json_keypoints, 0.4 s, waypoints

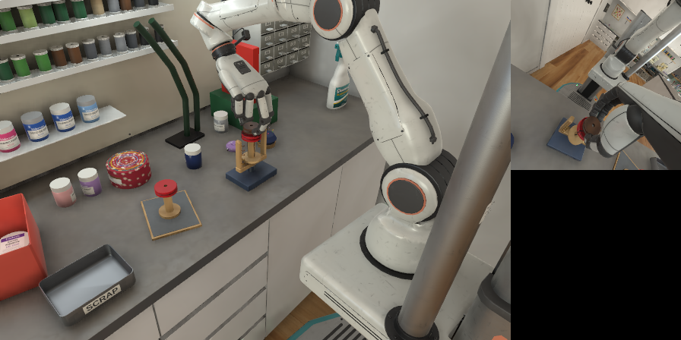R 556 10 184, 1 0 -100, -100 -6 -1, 39, tips 21 36 176, 34 96 178, 9 96 178, -14 58 90, -31 56 82. Base. Camera -167 607 687, 62 -53 -58, -64 -76 0
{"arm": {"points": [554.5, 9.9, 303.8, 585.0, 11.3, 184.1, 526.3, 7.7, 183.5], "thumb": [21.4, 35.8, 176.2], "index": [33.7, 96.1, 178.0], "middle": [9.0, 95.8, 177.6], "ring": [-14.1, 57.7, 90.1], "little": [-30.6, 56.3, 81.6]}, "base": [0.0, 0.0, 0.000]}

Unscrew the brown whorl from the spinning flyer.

{"arm": {"points": [553.7, 9.7, 305.8, 568.9, 26.9, 186.0, 542.3, -7.9, 185.6], "thumb": [23.7, 65.3, 167.7], "index": [31.6, 81.0, 174.0], "middle": [7.8, 82.7, 172.5], "ring": [-13.9, 58.4, 84.0], "little": [-29.5, 57.6, 76.4]}, "base": [-0.3, 0.3, 0.000]}
